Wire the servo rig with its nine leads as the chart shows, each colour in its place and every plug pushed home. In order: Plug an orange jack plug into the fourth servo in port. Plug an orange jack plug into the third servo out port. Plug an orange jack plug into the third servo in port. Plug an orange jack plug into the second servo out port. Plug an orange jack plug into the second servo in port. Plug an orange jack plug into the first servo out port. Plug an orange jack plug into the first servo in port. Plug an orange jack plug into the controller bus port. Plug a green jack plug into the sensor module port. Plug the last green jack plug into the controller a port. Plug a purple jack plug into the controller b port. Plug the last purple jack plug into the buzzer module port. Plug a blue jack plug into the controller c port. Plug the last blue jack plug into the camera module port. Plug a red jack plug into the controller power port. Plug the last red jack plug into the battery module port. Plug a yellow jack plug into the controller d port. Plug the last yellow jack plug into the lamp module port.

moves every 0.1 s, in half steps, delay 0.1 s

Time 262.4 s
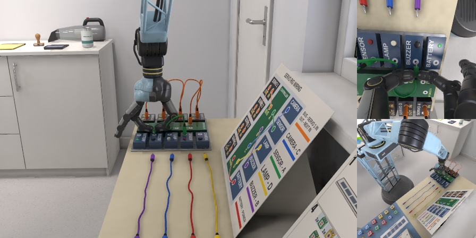C520 R476610527498600500400498501003t500485656i530607669m500511659r470606671e484465441

Ri500493504r500495503
R497518497i500494503r500497502
R497510497i500494503r500496502
R497500497r500498501
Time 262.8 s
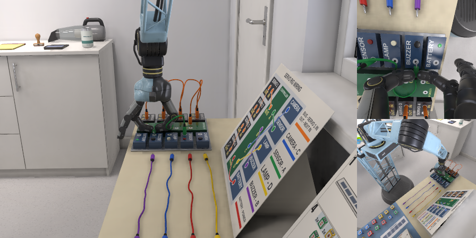C520 R476610527498600500400498501003t500485656i530599674m500511659r470602673e484465441

R497488500502500501500
R497478500506500502500i500498501m500471478r500499500
R500468506517500504500
R502468507527502508500
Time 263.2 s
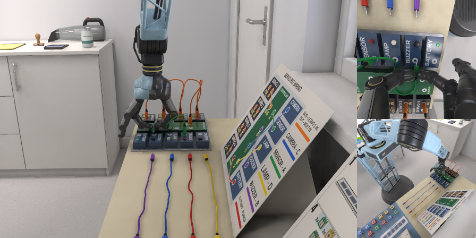C520 R475608527497600502400497501002t500485658i530595676m500511661r470600675e484463439

R506478508538504512500t500518488m500470477r500497501
R506492511543504511500
R506500511547504509500e507564376
R505502512550504509500e501582377
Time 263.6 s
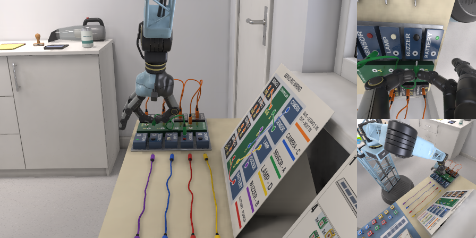C520 R476603529492596525400491501002t500485658i530595676m500511661r470597675e485466421

R506504511552506511500
R508506512550508509500
R505506510543508508500
R502504507534506506500
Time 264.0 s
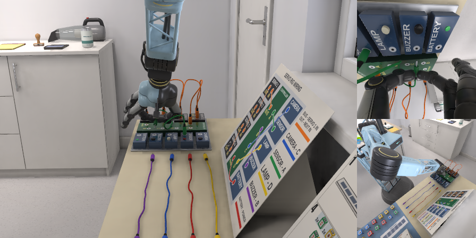C520 R478603533488581557401484501002t500485658i530595676m500511661r470596676e484484398

R502502504520502504500
hold
R502500501
hold
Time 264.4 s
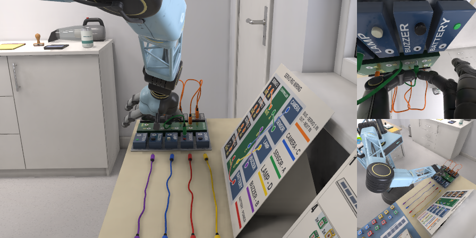C520 R478603534486571569402481500002t500485658i530595676m500511661r470596676e481497387

hold
hold
Rt500518487i500514493r500515492
Ri500518490r500518490
Ri500517490r500517489
